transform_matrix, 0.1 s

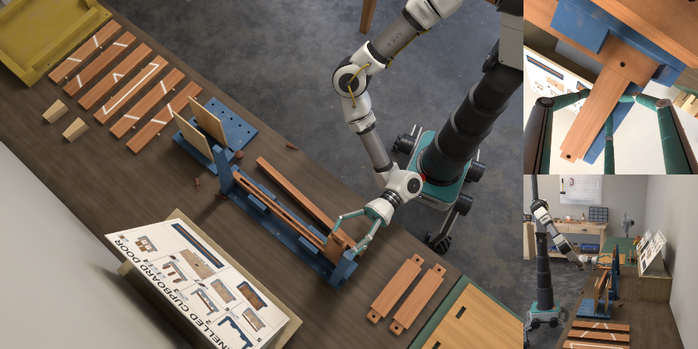R 656 -222 948, 95 -30 1, 30 95 1, 50, tips 0 -47 203, 21 9 199, -22 9 199. Base. Camera 949 -213 2255, -29 -23 -93, -45 89 -8
matrix: 0.013 0.304 0.953 0.656 0.001 0.953 -0.304 -0.222 -1.000 0.005 0.012 0.948; gripper: 0.050; thumb: 0.000 -0.047 0.203; index: 0.021 0.009 0.199; middle: -0.022 0.009 0.199
base: 0.000 0.000 0.000

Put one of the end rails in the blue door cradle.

matrix: 0.009 0.305 0.952 0.651 0.003 0.952 -0.305 -0.220 -1.000 0.006 0.008 0.948; gripper: 0.037; thumb: 0.000 -0.040 0.202; index: 0.022 0.010 0.199; middle: -0.022 0.010 0.199
